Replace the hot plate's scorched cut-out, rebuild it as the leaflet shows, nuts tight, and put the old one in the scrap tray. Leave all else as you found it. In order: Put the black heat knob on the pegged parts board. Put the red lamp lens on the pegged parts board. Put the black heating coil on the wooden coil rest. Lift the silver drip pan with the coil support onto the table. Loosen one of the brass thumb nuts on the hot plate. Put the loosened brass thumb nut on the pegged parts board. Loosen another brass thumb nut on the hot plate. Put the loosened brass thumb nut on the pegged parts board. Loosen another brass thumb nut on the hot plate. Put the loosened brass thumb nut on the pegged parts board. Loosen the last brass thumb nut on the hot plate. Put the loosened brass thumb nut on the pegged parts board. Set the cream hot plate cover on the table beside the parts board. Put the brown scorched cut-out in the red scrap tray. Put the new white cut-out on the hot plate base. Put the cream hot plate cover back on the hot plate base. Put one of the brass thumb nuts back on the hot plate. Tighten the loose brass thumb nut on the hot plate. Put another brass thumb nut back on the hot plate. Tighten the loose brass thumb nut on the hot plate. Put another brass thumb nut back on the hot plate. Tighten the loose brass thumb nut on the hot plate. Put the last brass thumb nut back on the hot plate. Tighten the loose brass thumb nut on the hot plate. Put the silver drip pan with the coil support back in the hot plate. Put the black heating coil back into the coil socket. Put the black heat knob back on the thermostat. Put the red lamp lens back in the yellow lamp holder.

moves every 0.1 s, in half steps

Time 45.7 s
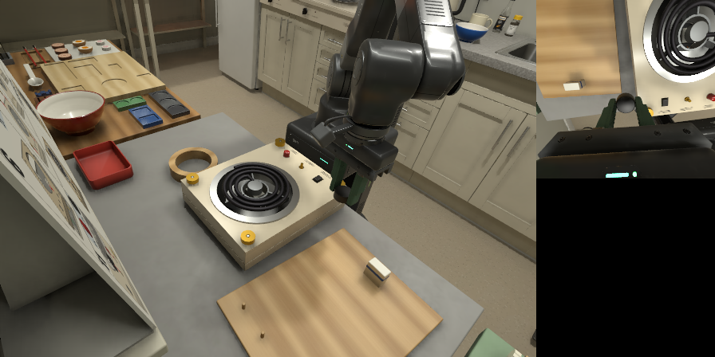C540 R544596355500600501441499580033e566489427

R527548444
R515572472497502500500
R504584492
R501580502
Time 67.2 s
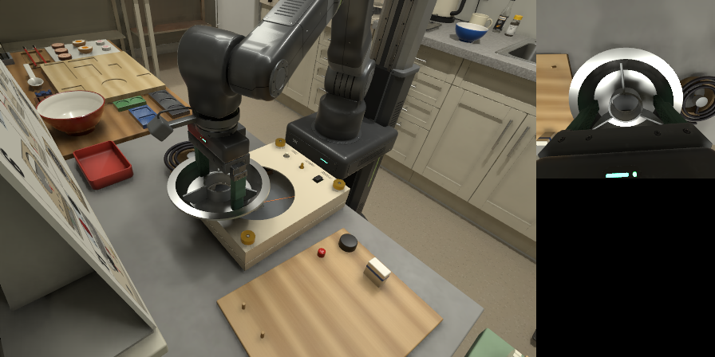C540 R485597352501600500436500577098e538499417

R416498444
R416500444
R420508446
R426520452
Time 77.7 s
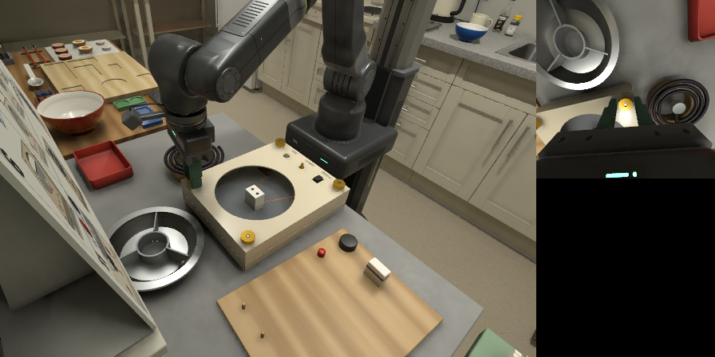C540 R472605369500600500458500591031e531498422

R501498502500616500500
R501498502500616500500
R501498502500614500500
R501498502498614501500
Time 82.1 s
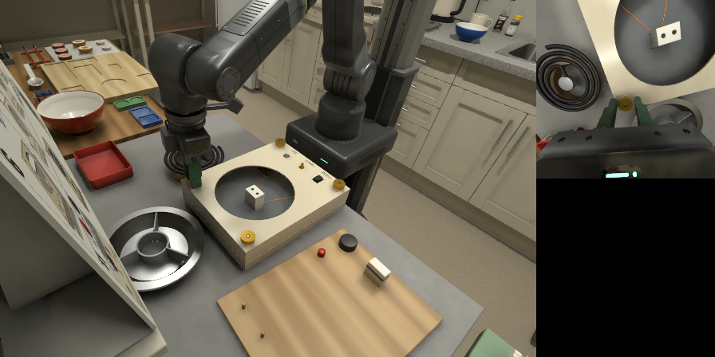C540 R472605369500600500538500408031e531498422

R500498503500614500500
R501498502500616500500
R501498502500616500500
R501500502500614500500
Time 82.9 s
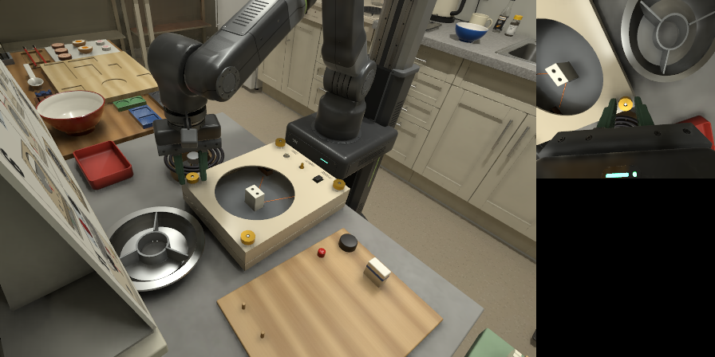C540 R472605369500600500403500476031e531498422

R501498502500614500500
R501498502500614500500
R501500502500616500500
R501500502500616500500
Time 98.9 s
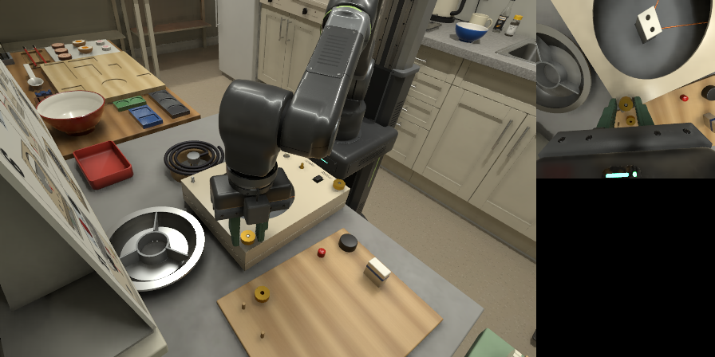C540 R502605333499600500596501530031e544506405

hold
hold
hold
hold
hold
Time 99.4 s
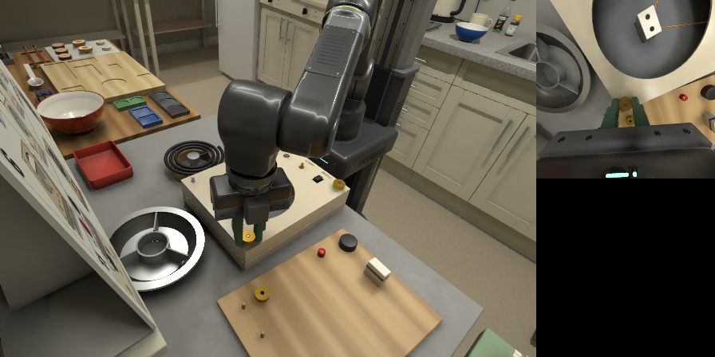C540 R502605333500600500596500530022e544506405

R500498503500452500500
R500498503500406500500
R500498503500390500500
R500498503500388500500
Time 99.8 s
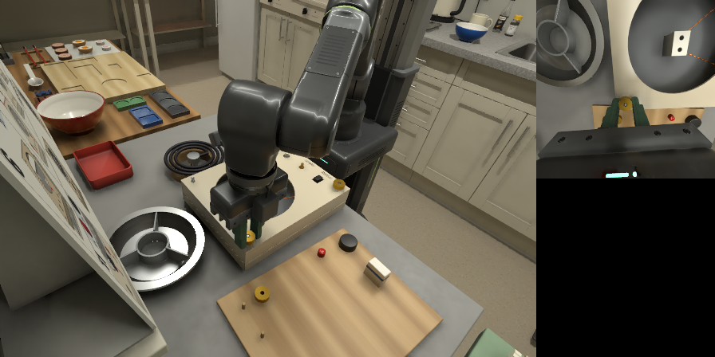C540 R502605333500600500566500575022e544506405

R500498503500388500500
R500498503500388500500
R500498503500388500500
R500498503500388500500
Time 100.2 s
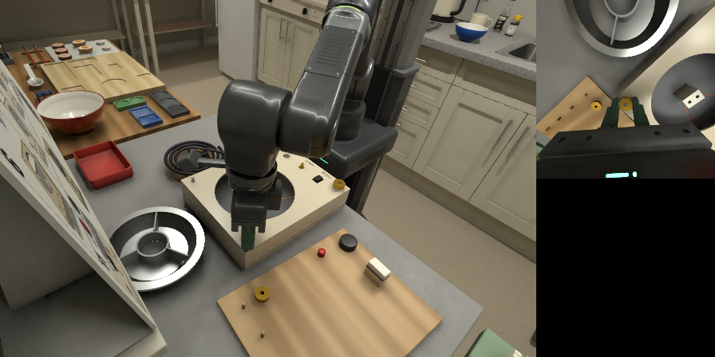C540 R502605333500600500489500599022e544506405

R500498503500388500500
R500498503498388501500
R500498503498388501500
R500498503500388500500
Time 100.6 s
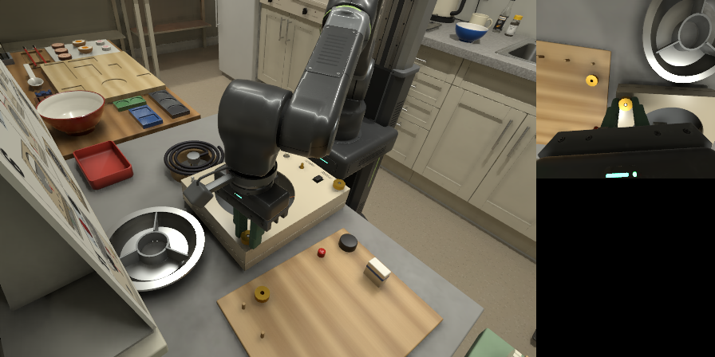C540 R502605334500600500426500567022e544506405

R500498503500388500500
R500498503500388500500
R500498503500388500500
R500498503500388500500
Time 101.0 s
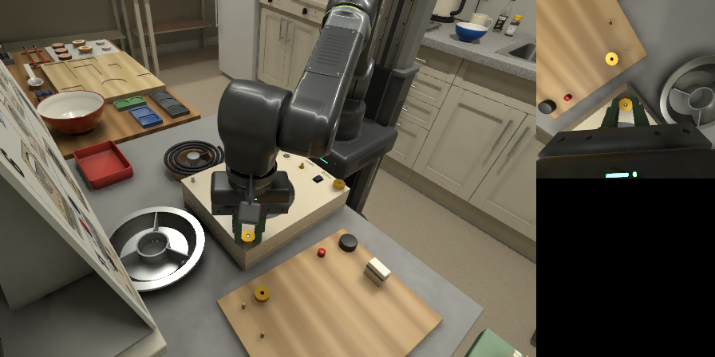C540 R502605334500600500402500479022e544506405

R500498503500388500500
R501498502500388500500
R501498502500388500500
R501498502500388500500
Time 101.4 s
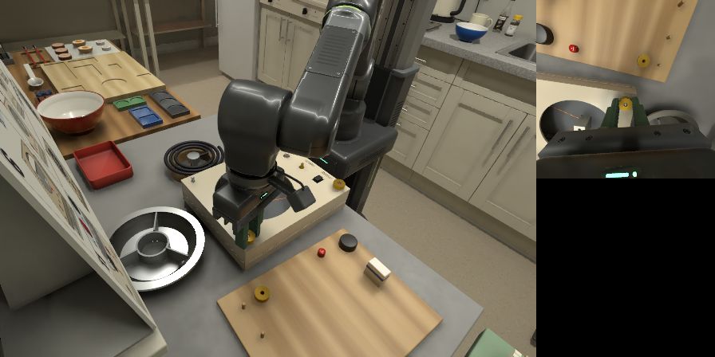C540 R502605333500600500450500414022e544506405

R500498503500388500500
R500498503500388500500
R500498503500388500500
R500498503500388500500
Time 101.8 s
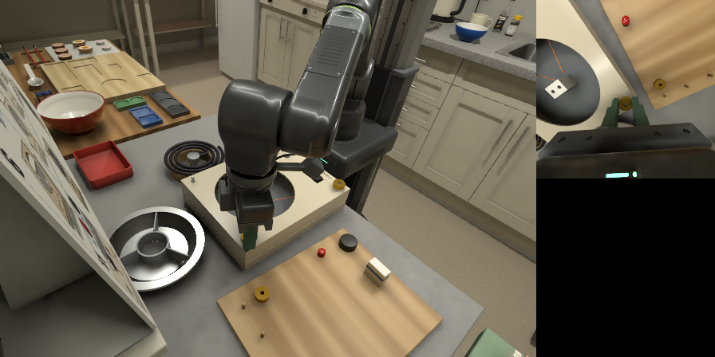C540 R502605333500600500530500405022e544506405

R500498503500388500500
R500500503500394500515
R500500503500434500509
R500500503500476500500
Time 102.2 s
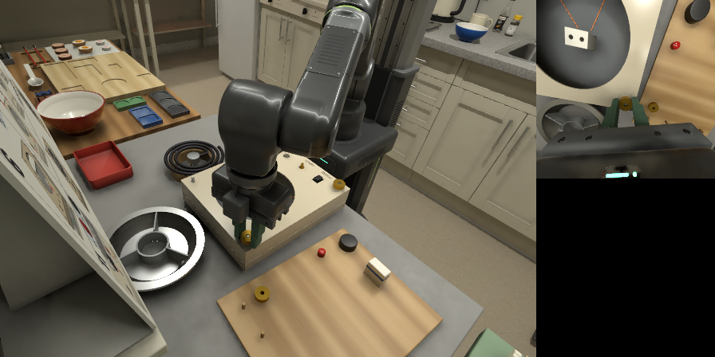C540 R502605333500600500583500444022e544506405

hold
hold
hold
R502496503500508500500
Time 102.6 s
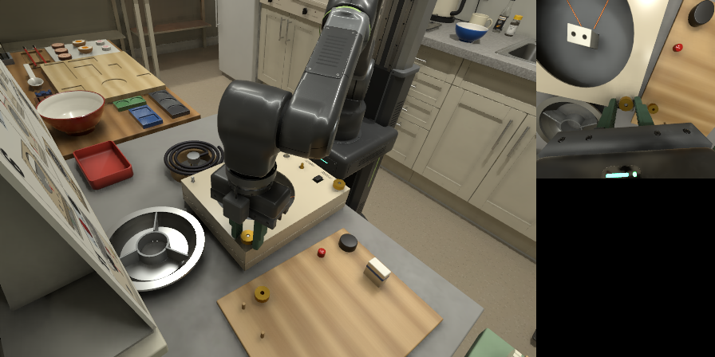C540 R501605333500600500585500448031e544506405

R501496502500548500500
R501498502500590500500
R500498503500610500500
R501498504500614500500
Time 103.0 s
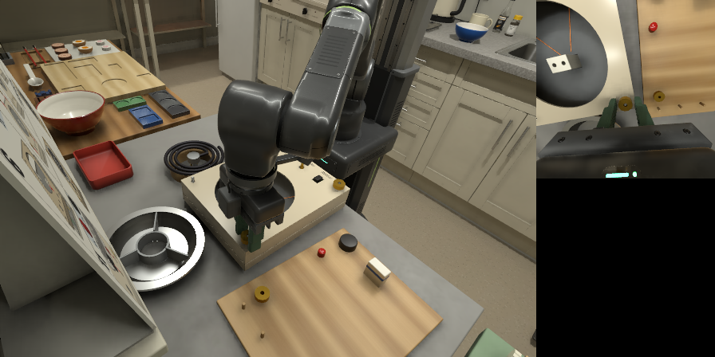C540 R502605333500600500554500416031e544506405

R500498503500616500500
R500498503498616501500
R500498503498614501500
R501498502500614500500
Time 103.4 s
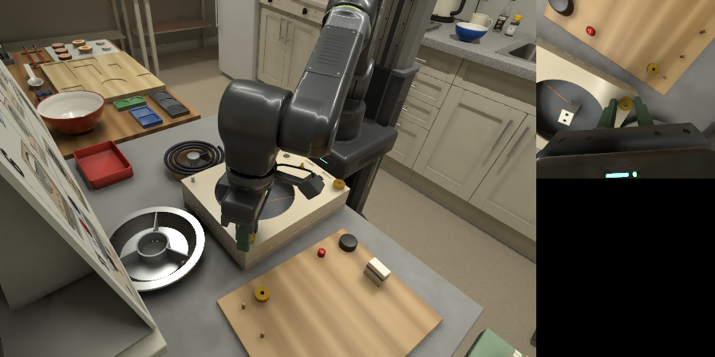C540 R502605334500600500462500407031e544506405

R501498502500616500500
R501498502500616500500
R501496504500614500500
R500498503500614500500
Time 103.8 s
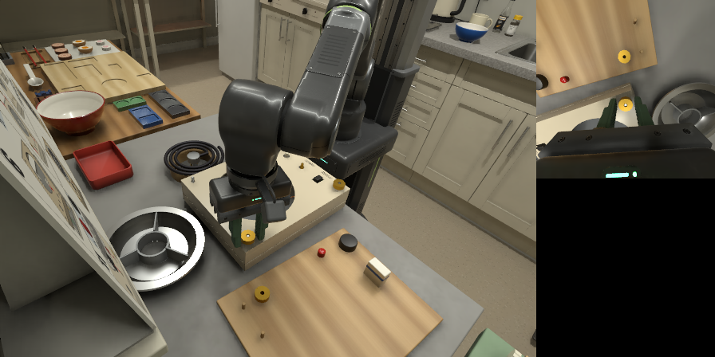C540 R502605333500600500405500468031e544506405

R500498503500614500500
R500498503500614500500
R500498503500616500500
R501498502500616500500
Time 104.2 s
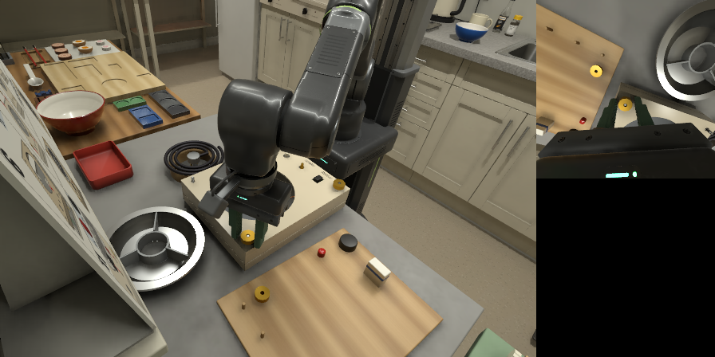C540 R502605333500600501414500551031e544506405

R501498502498614501500
R500498503498614501500
R501498504499616498500
R500498503499616498500
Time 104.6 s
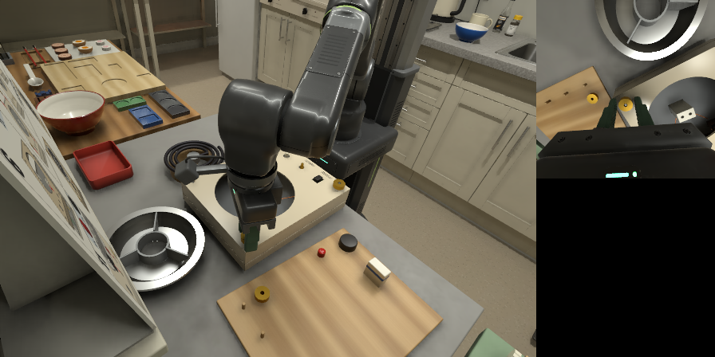C540 R502605333500600500482500598031e544506405

R500498503500614500500
R501498502500606500469
R501498502500568500500
hold
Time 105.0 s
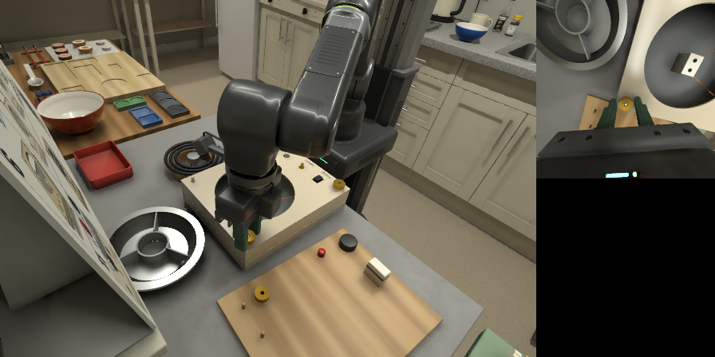C540 R502605333500600500551500586031e544506405

hold
hold
hold
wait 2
R500498503498454501500
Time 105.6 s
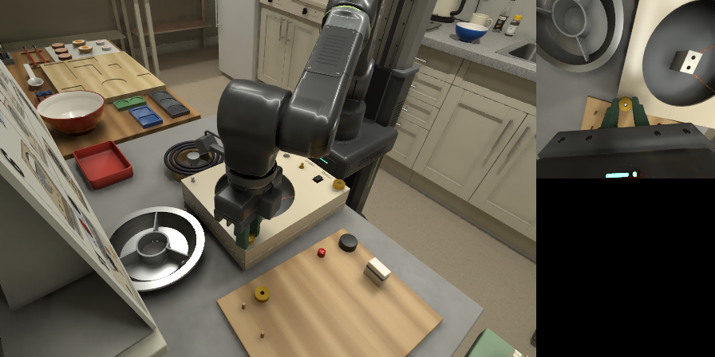C540 R502605333500600500552499585022e544506405

R500498503498406501500
R500498503498386501500
R500498503500384500500
R500498503500386500500
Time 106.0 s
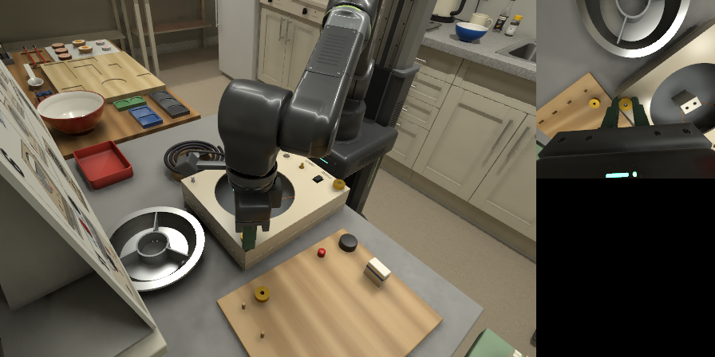C540 R502605333500600500478500598022e544506405

R500498503500386500500
R500498503500384500500
R500498503500384500500
R500498503500386500500
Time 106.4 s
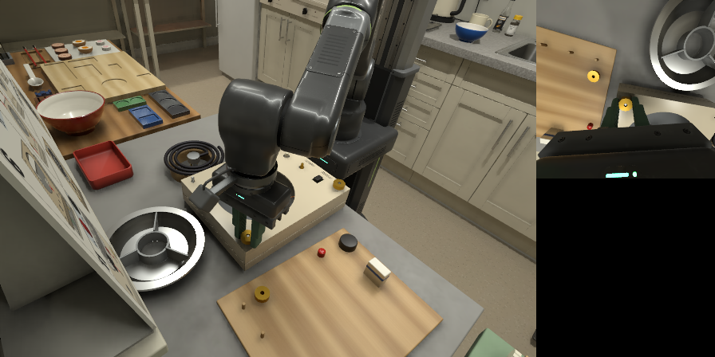C540 R502605333500600500412500547022e544506405

R500498503500386500500
R500498503500384500500
R500498503500384500500
R500498503500386500500
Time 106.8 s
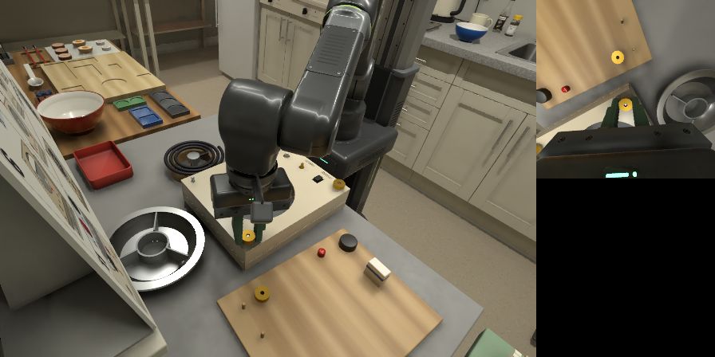C540 R502605333500600500403500474022e544506405

R500498503500386500500
R500498503500384500500
R500498503500384500500
R500498503500386500500
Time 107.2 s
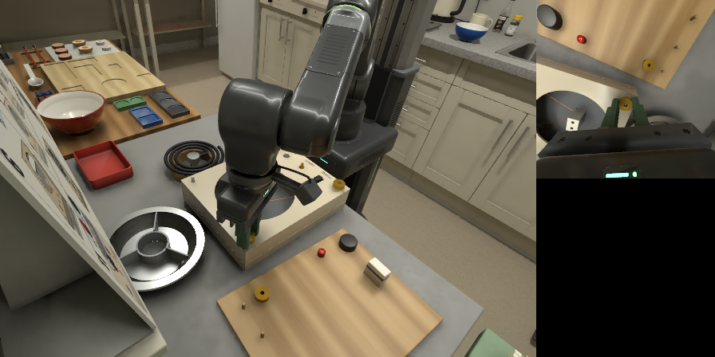C540 R502605333500600500466500406022e544506405

R500500503500386500500
R500500503500386500500
R500500503500384500500
R500500503500384500500
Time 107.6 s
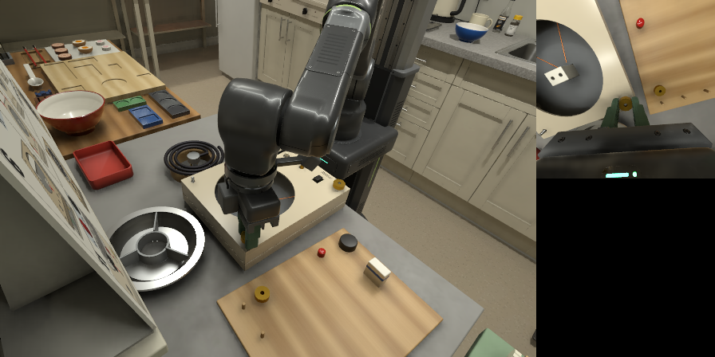C540 R502605333500600500539500408022e544506405

R500500503500394500515
R500500503500434500509
R500500503500474500500
hold
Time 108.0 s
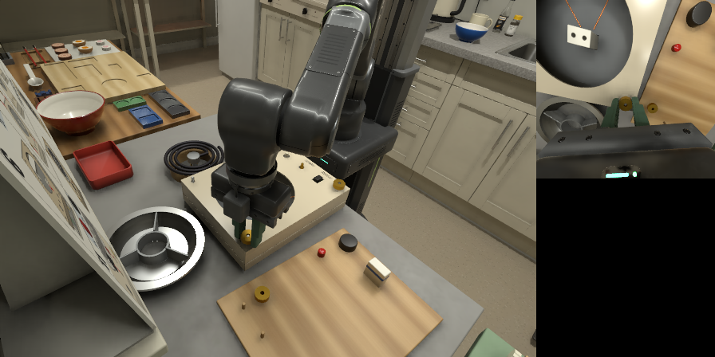C540 R502605333500600500586500448024e544506405

hold
hold
R501496502500510500500
R501496502500548500500
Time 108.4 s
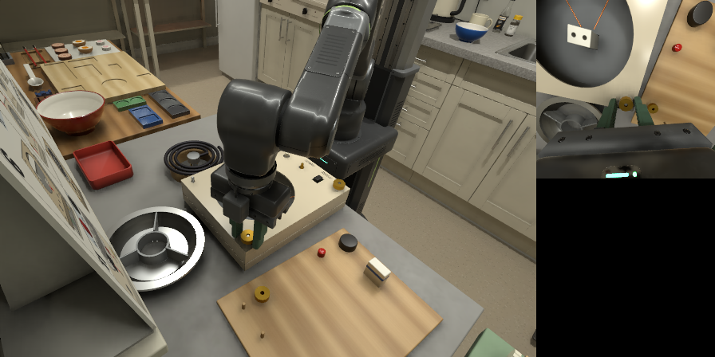C540 R502605333500600500585500448031e544506405

R501498502500590500500
R501498504500610500500
R501498504500614500500
R500498503500616500500
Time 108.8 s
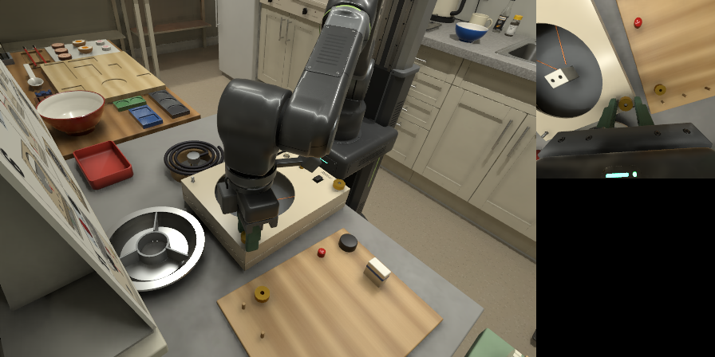C540 R502605334500600500525500403031e544506405

R500498503500616500500
R500498503500614500500
R501498502500614500500
R501498502500616500500
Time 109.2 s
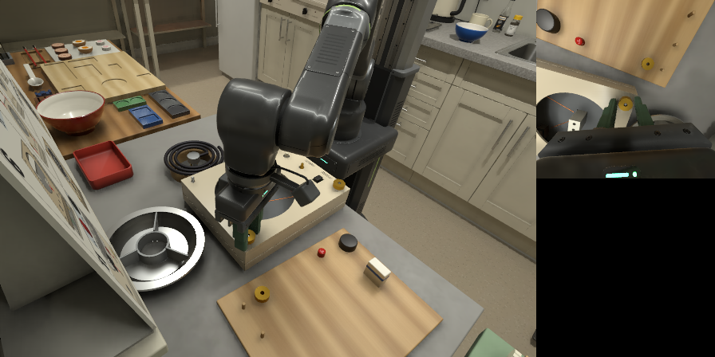C540 R502605333500600500453500412031e544506405

R500498503500616500500
R500498503500614500500
R500498503500614500500
R501498502500614500500
